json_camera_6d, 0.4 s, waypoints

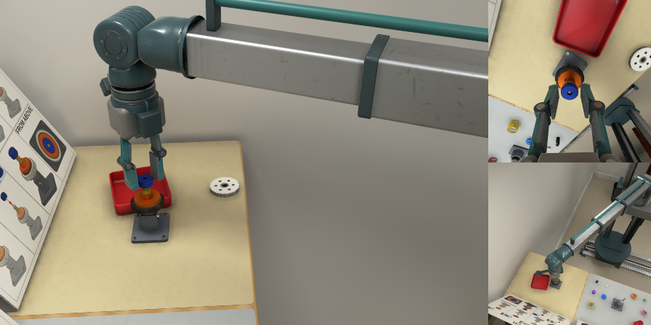R -158 19 941, 1 84 54, 79 -34 51, 33. Camera 634, -1 -84 -54
{"arm": {"position": [-0.158, 0.019, 0.941], "rotation": [-0.610, -0.423, 0.670, 0.792, -0.339, 0.508], "gripper": 0.033}}

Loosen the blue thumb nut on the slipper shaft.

{"arm": {"position": [-0.158, 0.019, 0.942], "rotation": [-0.440, -0.482, 0.758, 0.898, -0.248, 0.364], "gripper": 0.032}}
